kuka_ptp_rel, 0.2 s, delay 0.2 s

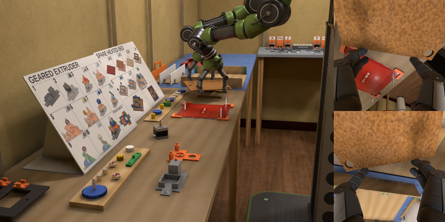R joints -12 21 53 -5 -112 -6, 496 -140 65, 2 -1 -100, 95 32 1, 94, tips 0 -56 146, 12 55 146, -12 54 147. L joints -19 7 72 29 -105 50, 407 54 60, 1 1 -100, -87 -49 -1, 94, tips 0 56 146, 12 -56 147, -12 -55 146. Torso joints 838. Base. Camera 142 1695 444, 27 -92 -28, -96 -27 -2

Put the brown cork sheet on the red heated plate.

R: PTP_REL {A1 0.59, A2 -1.80, A3 2.67, A4 3.79, A5 -0.40, A6 5.86}
R: GRIP(96.3)
L: PTP_REL {A1 0.18, A2 3.28, A3 -4.60, A4 -3.95, A5 -1.50, A6 -6.70}
L: GRIP(94.7)
